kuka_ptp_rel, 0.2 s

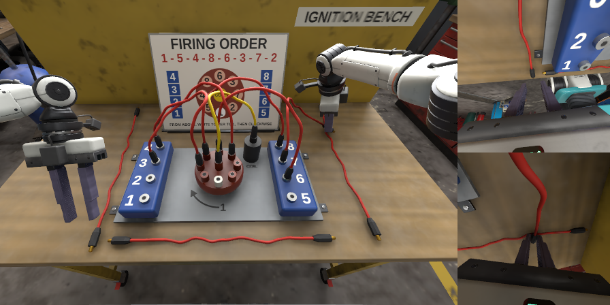R joints 92 18 -121 36 94 -76 -50, 654 -361 33, 7 -37 -93, 93 -32 19, 17. L joints 93 59 -106 95 116 -106 43, 310 327 82, -64 -7 -77, 11 -99 0, 38. Torso joints 376. Base. Head 0 50. Camera 147 0 490, 64 0 -77, 0 -100 0

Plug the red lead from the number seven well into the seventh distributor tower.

R: PTP_REL {A1 5.10, A2 3.45, A3 -2.06, A4 8.88, A5 1.59, A6 0.02, A7 5.69}
R: GRIP(0.0)
L: PTP_REL {A1 -0.08, A2 0.01, A3 -0.03, A4 0.06, A5 -0.07, A6 0.12, A7 0.01}
SET_torso({t1 1.0})
